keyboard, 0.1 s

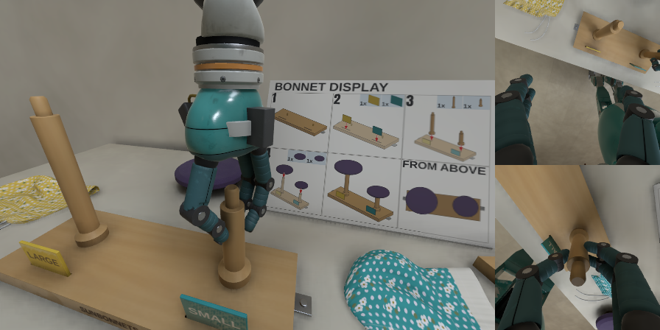R -18 153 185, -1 100 -3, 66 3 75, 18, tips 0 -18 145, 12 17 146, -12 17 146. L -343 -88 152, 0 100 0, 100 0 0, 126, tips 0 75 145, 12 -74 147, -12 -74 147. Base. Head 0 23. Camera 265, 0 39 92, 100 0 0

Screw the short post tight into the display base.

R> e10 x15
